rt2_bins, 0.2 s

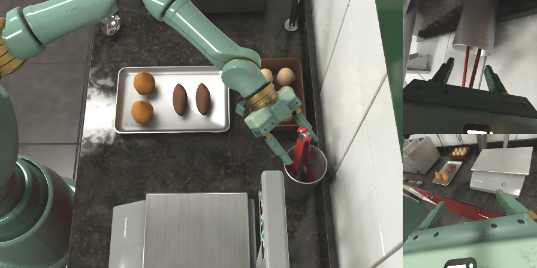R 387 -61 284, 18 85 -50, 97 -24 -6, 110. L 663 555 199, 89 -5 -46, 6 100 0, 67. Camera 868 121 1234, -33 27 -90, 70 71 -4

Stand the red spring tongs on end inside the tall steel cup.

0 128 128 128 128 128 128 0 116 129 132 128 128 128 84
